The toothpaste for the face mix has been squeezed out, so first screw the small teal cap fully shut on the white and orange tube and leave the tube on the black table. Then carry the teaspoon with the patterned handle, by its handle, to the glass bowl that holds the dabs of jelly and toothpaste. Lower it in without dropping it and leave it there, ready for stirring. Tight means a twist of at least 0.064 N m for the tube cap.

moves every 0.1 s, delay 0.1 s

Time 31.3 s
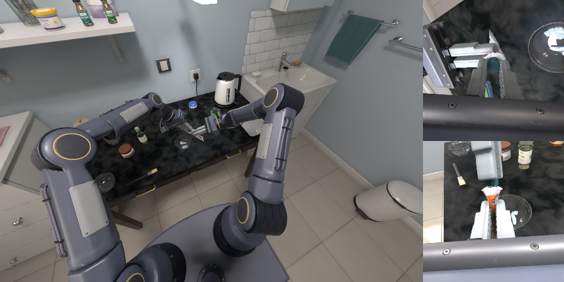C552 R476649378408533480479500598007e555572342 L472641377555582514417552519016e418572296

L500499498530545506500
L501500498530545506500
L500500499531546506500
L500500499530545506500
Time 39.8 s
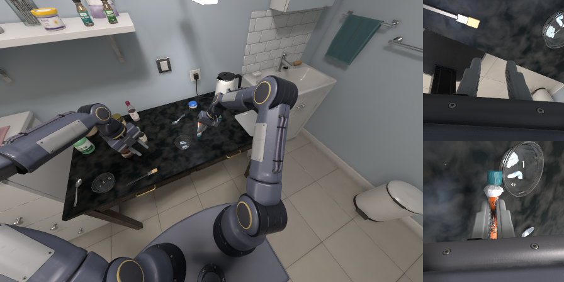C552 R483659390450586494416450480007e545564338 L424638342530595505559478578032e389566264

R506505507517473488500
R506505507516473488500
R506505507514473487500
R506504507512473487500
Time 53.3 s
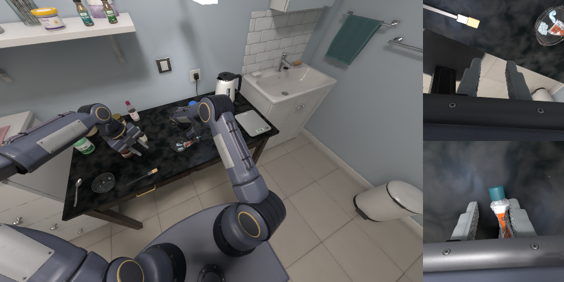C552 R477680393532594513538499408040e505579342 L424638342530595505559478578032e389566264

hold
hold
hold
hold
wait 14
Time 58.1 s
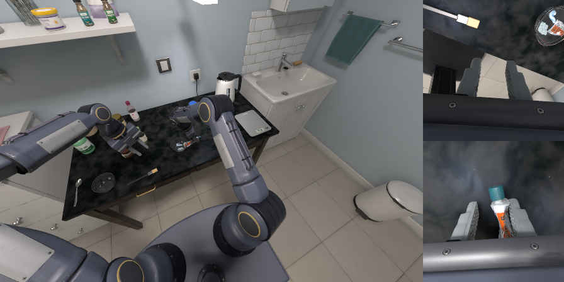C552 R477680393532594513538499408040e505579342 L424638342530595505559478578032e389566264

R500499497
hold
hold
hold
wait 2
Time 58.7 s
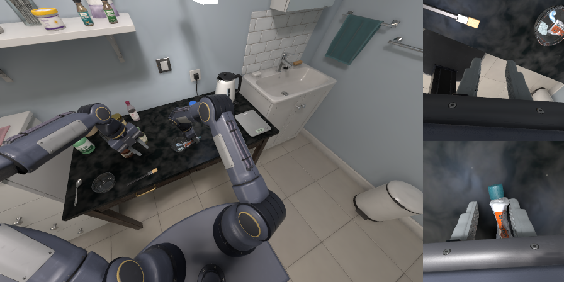C552 R477680393532594513538499408040e505579341 L424638342530595505559478578032e389566264

hold
hold
hold
hold
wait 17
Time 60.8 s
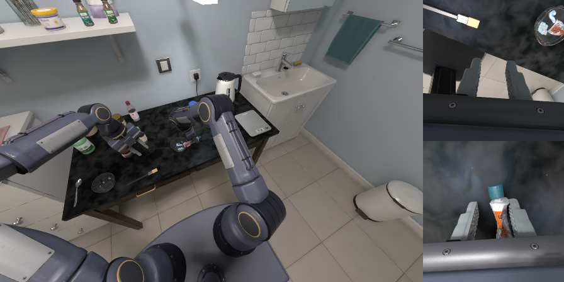C552 R477680393532594513538499408040e505579341 L424638342530595505559478578032e389566264

hold
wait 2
R501499499501500500510
hold
hold
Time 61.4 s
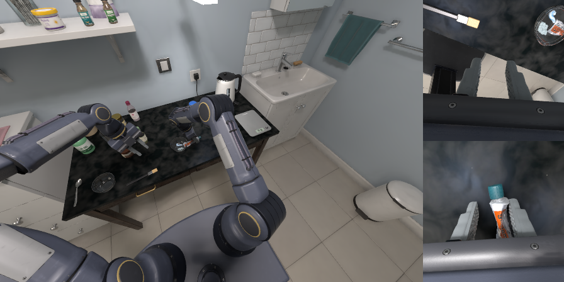C552 R477680393532594513538500408040e505579341 L424638342530595505559478578032e389566264

hold
hold
hold
hold
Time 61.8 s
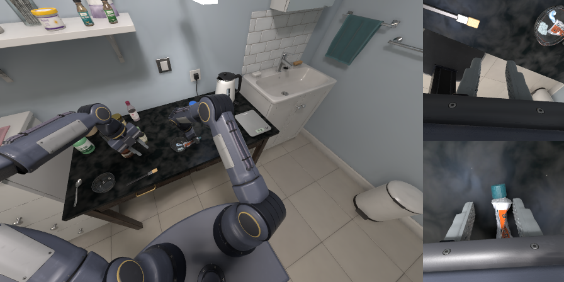C552 R477680392532594513538500408050e505579341 L424638342530595505559478578032e389566264

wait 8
R500500499500500500510
hold
hold
hold
hold
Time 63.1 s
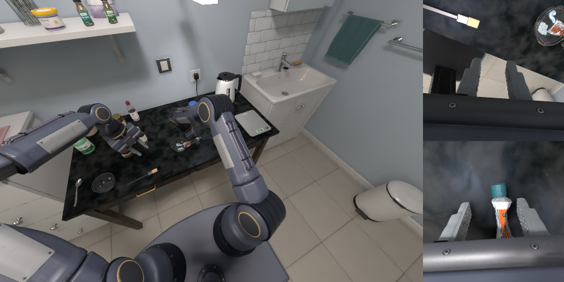C552 R477680392532594513538500408060e504579341 L424638342530595505559478578032e389566264

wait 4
R505499495500500500482 L504503504500495498540
R509499491 L507507509500490496540
R507499493 L511511515499485494540
L514513519498481492540
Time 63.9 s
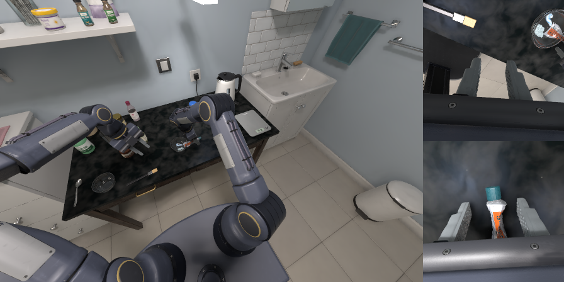C552 R479680391532594513538500408060e505577341 L425640344532594507553476582032e389567265

L515515521497479491540
L515515520497478491540
L516515520496478490540
L516514521496479489539
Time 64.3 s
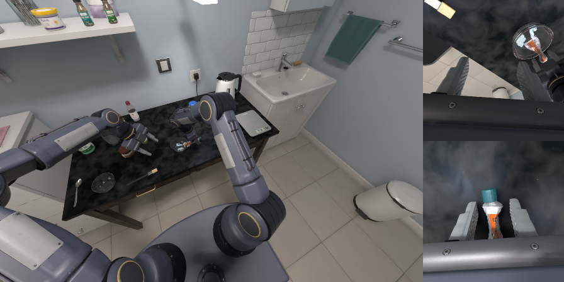C552 R479680390532594513538500408042e506576340 L431646353540590514523475594071e389571271

L515514521496480489500
L515515520495480489500
L516516521494480488500
L517516522494481488500
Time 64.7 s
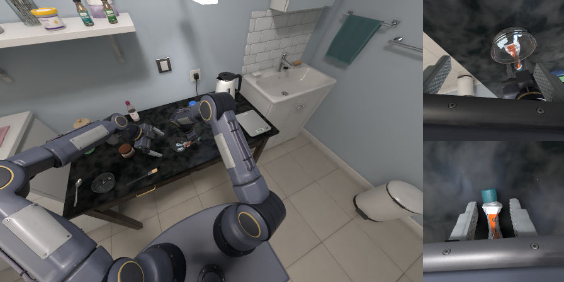C552 R479680390532594513538500408042e506576340 L437652361548585521493480598110e390577278

L519520523494482487500
L521523523494483488500
L523526520495487491500
L523525516497492495500
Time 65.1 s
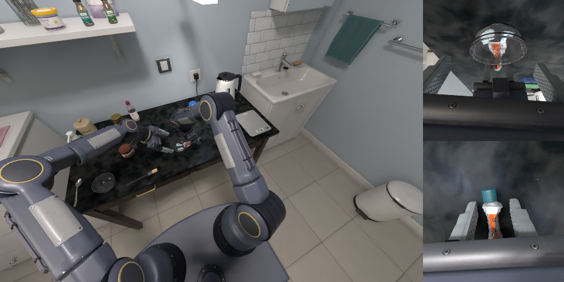C552 R479680390532594513538500408042e506576340 L445662372558577528461495592110e391586286

L520522512
L516518508
L511513505501500500500
L507508502
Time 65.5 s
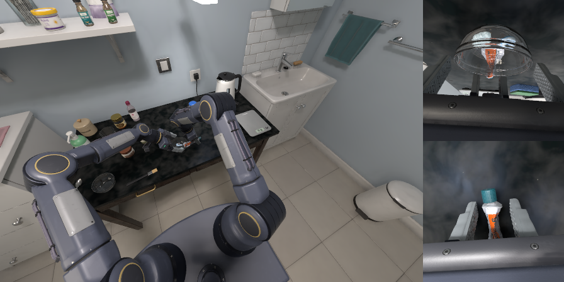C552 R479680390532594513538500408042e506576340 L453672378559575530454500589110e395594293

L503503500
hold
hold
hold
L501499499500500500497
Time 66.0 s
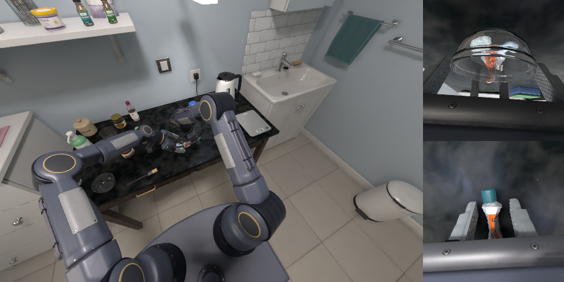C552 R479680390532594513538500408042e506576340 L455674379559575531454499589110e396595295

L501499499500500500496
hold
L500499499500500500497
hold
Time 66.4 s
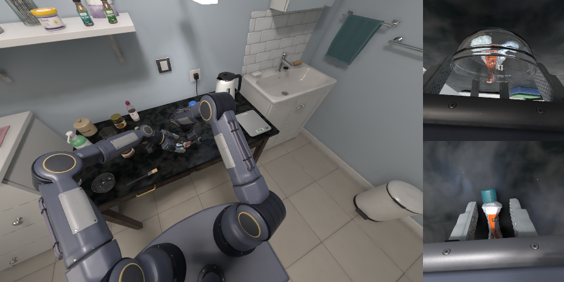C552 R479680390532594513538500408042e506576340 L455674378559575531454500589106e396595295

L500499500500500500497
hold
L501499499500500500497
hold
hold
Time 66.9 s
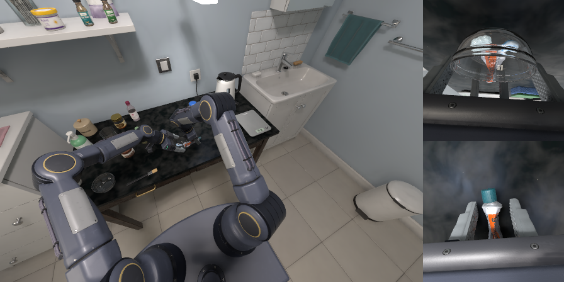C552 R479680390532594513538500408042e506576340 L455674379559575530454500589100e396595295

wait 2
R501499500 L501499500
L502499501
R503499501 L503499501
R504499501 L504499501
R505499502 L505499502
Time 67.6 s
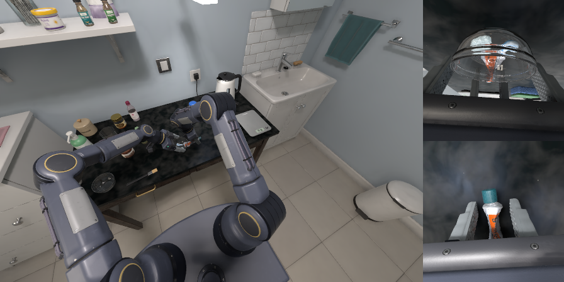C552 R480680390532594513538500408042e506576340 L456674379559575530454500589100e396595295

R506499502 L506499502
R506499502 L507500502500500499500
R506499502 L506500501
R505499502 L505500501500500500496
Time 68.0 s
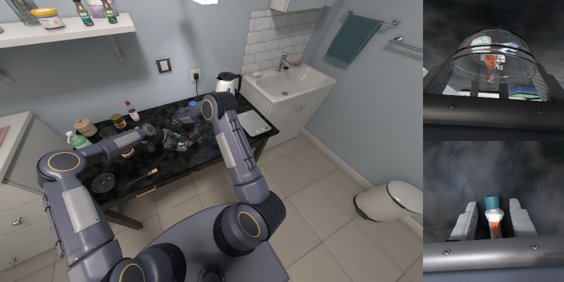C552 R482680392532594513538500408042e507576341 L458674380560574531454500589100e398596296

R505499501 L505499502500500500508
R504500501 L505499502
R504500501 L504499501
R503499500 L503499500
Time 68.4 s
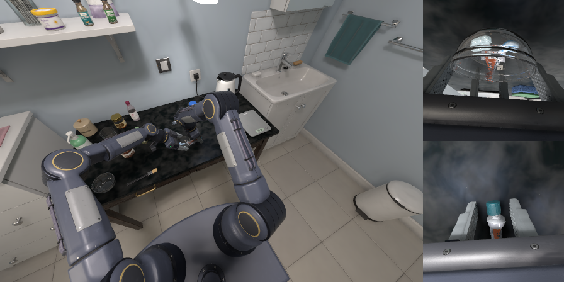C552 R484680393532594513538500408042e508576341 L460674381560574530454500589100e399596297

R502499500 L502499500
hold
hold
R501499499
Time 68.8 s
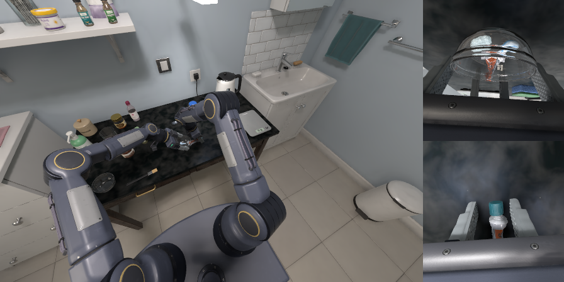C552 R484680393532594513538500408042e509576341 L461674382560574530454500589100e400596298

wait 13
L501499499501500500510
hold
hold
hold
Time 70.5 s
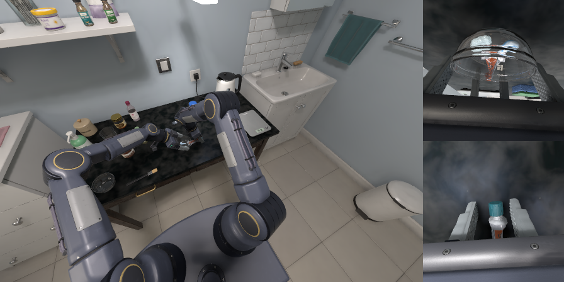C552 R485680393532594513538500408042e509576341 L461674381560574531455500589100e399596298

hold
hold
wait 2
R499488499 L494492496
R497477499500501501500 L486483492
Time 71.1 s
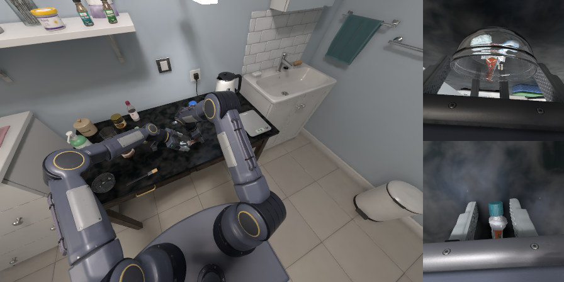C552 R485680393532594513538500408042e509576341 L461674381560574531455500589110e399596298

R491465504503504504500 L477472485
R486463511507509507500 L472468479
R481469518510514511500 L470467474
R479482523511517514500 L471471469
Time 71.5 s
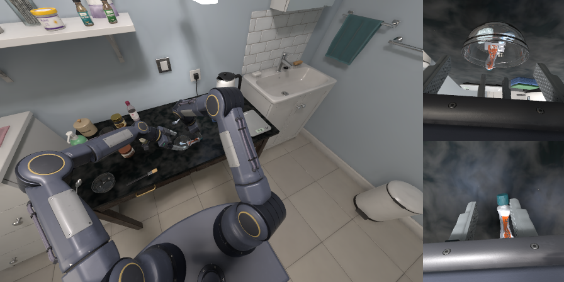C552 R481668395528595516532506405042e511570338 L452664376560574531454499589110e393589290

R478490527511518516500 L471474466
R478494528511518517500 L471475463
R479495527510518517500 L473477463
R479495527509518518500 L474477463
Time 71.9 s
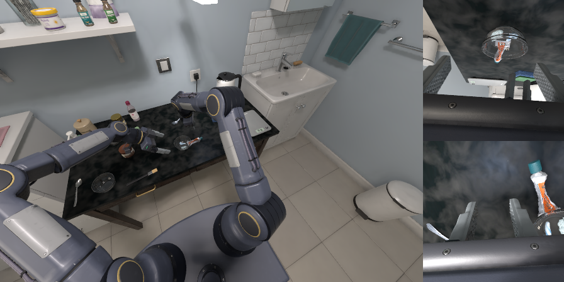C552 R473662405514596524507523403042e511570338 L441654364560574531454499589110e386579274

R478495527508518519500 L476480466
R479495526507518519500 L481485472
R479495527507518520500 L486488479
R478496528506517521500 L490491484
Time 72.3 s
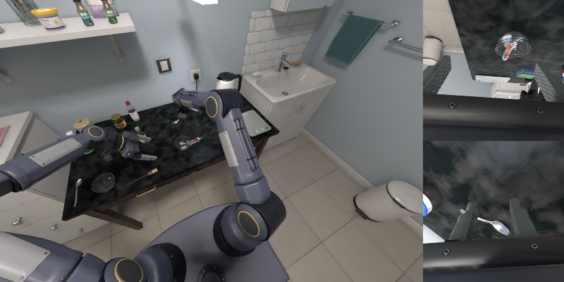C552 R462660418495593535470532410042e510574341 L429644348560574531454499589110e382571258

R478498529505517521500 L495495492
R477501529504516521500 L499498497
R476505532503516522500
R476508533502515521500
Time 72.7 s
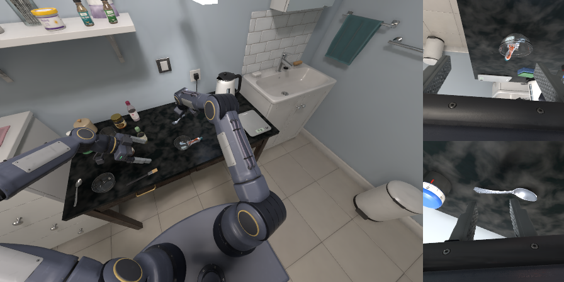C552 R452660431478586545439524424042e509581345 L426642344560574531454500589110e382569254

R478513530501513519500
R481515526501510516500
R487513519501507512500
R491509513501505508500
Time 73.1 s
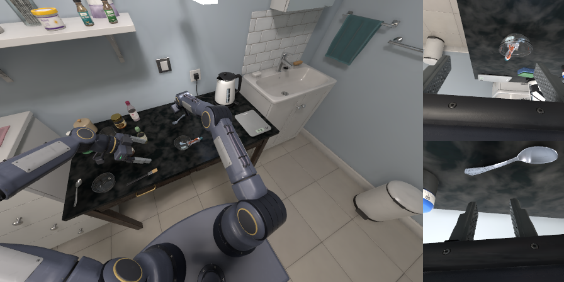C552 R443665444464577552421505438042e505598350 L426642344560574531454500589110e382569253

R495504507
hold
R501499499500500501500
hold
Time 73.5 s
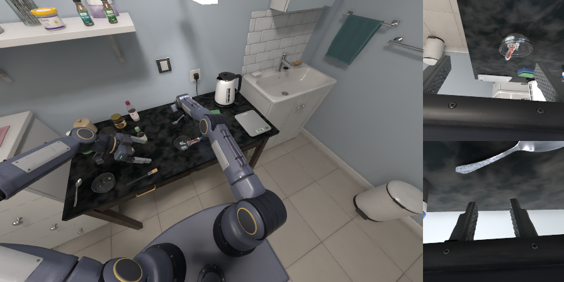C552 R440668448462575554418500442042e503606351 L426642344560574531454500589110e382569253

hold
hold
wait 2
R501498498 L501499500
hold
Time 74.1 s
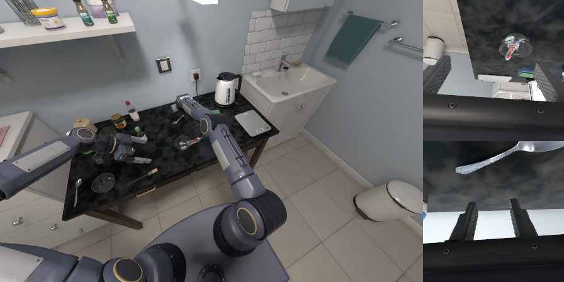C552 R440668448461574554418499442042e504606351 L426642344560574531454500589110e382569253

hold
hold
R501505498501500500460
R501511498501500500460
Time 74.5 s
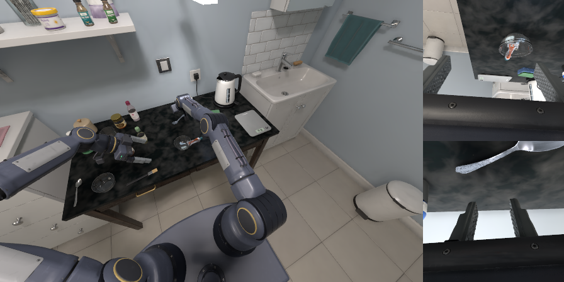C552 R440668448461574554418499442042e504606351 L426642344560574531454500589110e382569254

R501515498500500500460
R501516499
R501516499
R501515499500500499470
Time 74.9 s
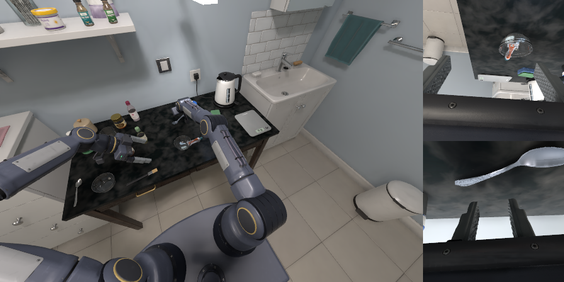C552 R440674447461574555418500442031e503609351 L426642344560574531454500589110e382569254

R501511498
R502507498
R505503496498500499500
R509501494495499497500
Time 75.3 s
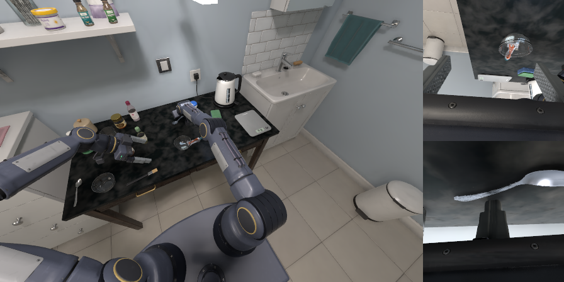C552 R440679447462574555418501442000e503613351 L426642344560574531454500589110e382569254

R514499490493496495500
R517500486492493493500
R516500485492491493500
R512500485492490494500
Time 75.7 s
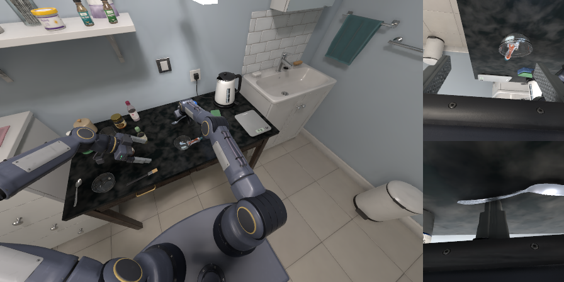C552 R445680444465582546422501438000e505610352 L427642344560574531454500589110e382569254

R510499485494491494500
R508499484495491495500
R507499483495490495500
R505500482495491495500
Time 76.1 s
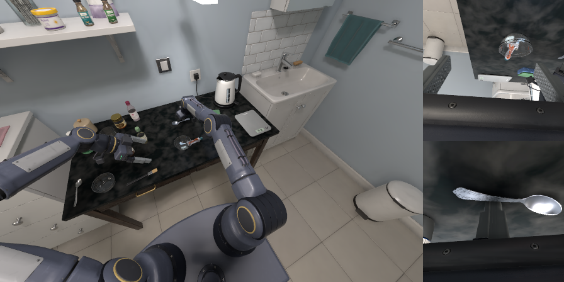C552 R449680438466588533431501427000e508608353 L426642344560574531454500589110e382569254

R503501480494491493500
R501500481494491493500
R501495489497494495500
R502487497499497498500
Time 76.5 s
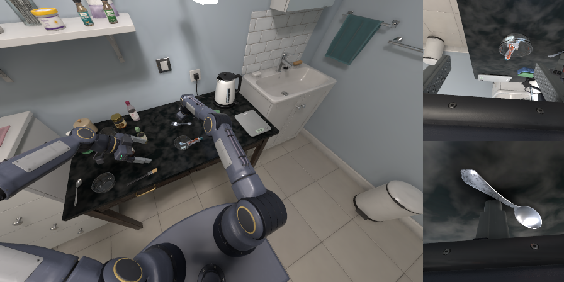C552 R450680431471593521442500419000e507608353 L426642344560574531454500589110e382570254

R505483495499494498500
R506482489498489497500
R506486487498487496500
R505494487498488496500
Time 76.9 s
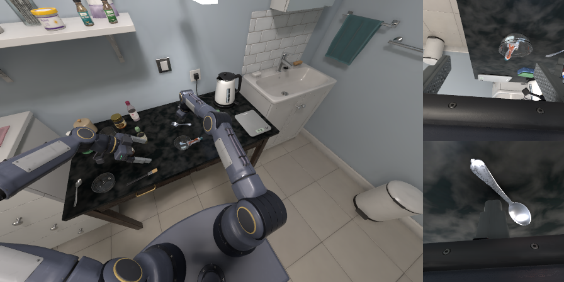C552 R452674428473595516450501413000e507604352 L426642344560574531454500589110e382569254

R505498489498490497500
R504499492499494498500
R502500496499497499500
hold
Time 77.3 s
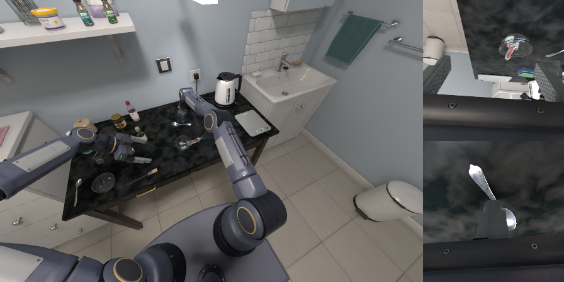C552 R453673424476596510464501407000e508602352 L426642344560574531454500589110e382569254

R501500499500500500500
hold
hold
R502499499500497502526
